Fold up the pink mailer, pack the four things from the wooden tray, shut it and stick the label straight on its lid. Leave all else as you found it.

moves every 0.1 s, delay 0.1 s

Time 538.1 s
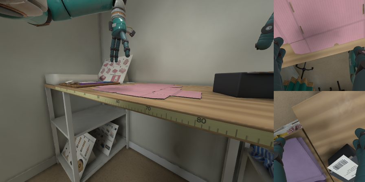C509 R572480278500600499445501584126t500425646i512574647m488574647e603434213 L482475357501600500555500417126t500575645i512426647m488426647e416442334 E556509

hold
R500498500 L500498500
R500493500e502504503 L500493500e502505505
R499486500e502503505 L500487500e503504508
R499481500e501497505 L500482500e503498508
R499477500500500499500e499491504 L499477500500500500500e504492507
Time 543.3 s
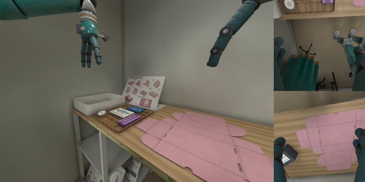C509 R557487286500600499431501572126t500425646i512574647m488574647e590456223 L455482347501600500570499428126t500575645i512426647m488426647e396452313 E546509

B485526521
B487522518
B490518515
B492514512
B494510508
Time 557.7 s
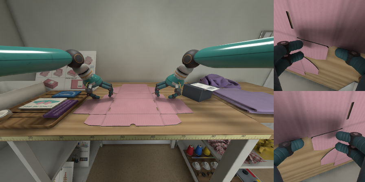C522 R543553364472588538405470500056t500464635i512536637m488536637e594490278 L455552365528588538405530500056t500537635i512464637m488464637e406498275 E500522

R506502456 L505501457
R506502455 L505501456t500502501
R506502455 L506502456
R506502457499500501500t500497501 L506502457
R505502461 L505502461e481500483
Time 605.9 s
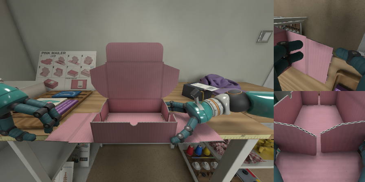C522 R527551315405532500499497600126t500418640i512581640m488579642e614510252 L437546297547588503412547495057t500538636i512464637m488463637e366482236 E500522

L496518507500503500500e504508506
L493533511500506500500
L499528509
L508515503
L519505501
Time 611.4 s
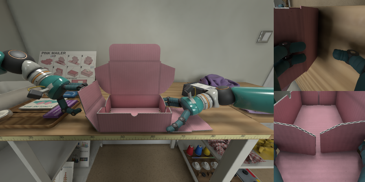C522 R528551325405532499498497600126t500417640i512580641m488578643e607510259 L456541324576566500434576500045t500531629i512470631m488470630e383499256 E500522

L534493501500500495500
L535495501500500500500
L533499501501499506500
L523501500503497513500
R499504500 L514505499505495518500i500496501m500499501
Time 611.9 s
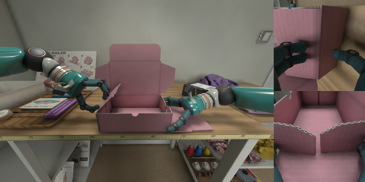C522 R528551325405532499498497600126t500417640i512580640m488578643e607510259 L472538325574567502433574500043t500531629i512473629m488470630e387501260 E500522

L508508499507494522500i500495502m500499501
Rt500531509i500492503 L506510500508494524500i500495503
L503510500510494523500
L502511500511494522500
L500511500511495522500i500499503
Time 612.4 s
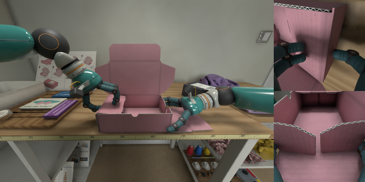C522 R528551326405532499498496600126t500417640i512580640m488579643e607510259 L475542325539589523408540500046t500531629i512467630m488469631e391491268 E500522

L500510501510496521500
L499507501506498514500i500501502
L498504501i500503500
hold
Li500504499
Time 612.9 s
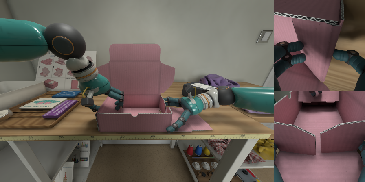C522 R528551326405532500498497600126t500417640i512581640m488579643e607510259 L475545325520592533402521500047t500531629i512466632m488469631e396490273 E500522

Rt500523508i500494503m500474508 L497503500500499502500t500494501i500501501m500504500
Rt500507504i500498501m500491504 L497509500501499507500t500494500i500501500m500505500
Rt500499500i500501500m500501500 L498514500502500513500t500495500m500505500
Rt500498500i500502499m500502499 L498517501502500515500t500500499i500503499m500501499
Rt500498499i500504498m500503498 L497516501502500513500t500499499i500504499m500502499
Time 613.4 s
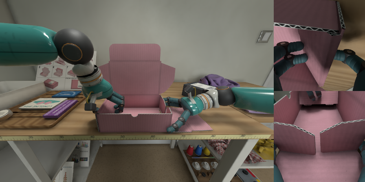C522 R528552325405532500499497600126t500414639i512582640m488581642e607510259 L474548325508593535400509500039t500526630i512467632m488473631e399490275 E500522

Rt500498498i500504498m500503497 L497514500501500511500
Rt500488489i500514493m500514491 L497511500500500509500i500502499
Rt500488489i500518490m500516491 L498507500500500506500t500498500i500502499m500502500
Rt500493494i500512492m500510494 Li500502499m500502500
Rt500500501i500504497m500501499 Lt500497499i500502499m500503500
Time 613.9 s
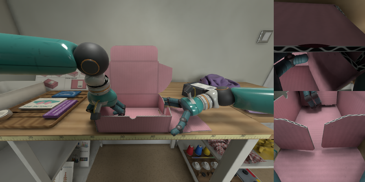C522 R528552325405532499499499600126t500401628i512602629m488596633e606510259 L472554325493593536400493500036t500525629i512471630m488474630e407492278 E500522

Rt500503503i500498501 Lt500497499i500502499m500503500
Ri500495503 Lt500497499i500503499m500504499
Ri500493504 Lt500496499i500503499m500504499
R500500499t500501501i500494503 Lt500496499m500505499
Ri500497501 L501500499t500495498i500503499
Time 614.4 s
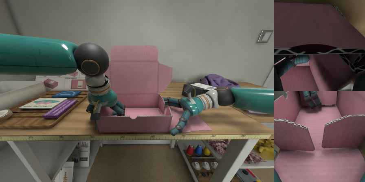C522 R528552325405532499499499600126t500404631i512595633m488594634e607510259 L472554325493593536400493500031t500522628i512473629m488476630e407492278 E500522

Li500504499m500505498
Lt500498500i500502500m500503499
Lm500503499
hold
R499499499 L500500500500500499500t500495498i500504499m500505498
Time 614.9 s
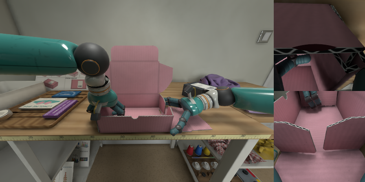C522 R528552325405532499499499600126t500405632i512593634m488594634e607510259 L472554325493593536400493500027t500521628i512475629m488478629e407492278 E500522

R498496499500501500500 L499500500499500498500t500493497i500506498m500507498
R497493499499502500500 L498500500498500497500t500492497i500506498m500508498
R496492498499502500500 L498499500499500496500t500493498i500506499m500507498e492496497
R496493498500503500500 L498499500500500495500t500494498i500505499m500507497
R496493498500503500500i500502499 L498499500500500494500t500494498i500505499m500508497
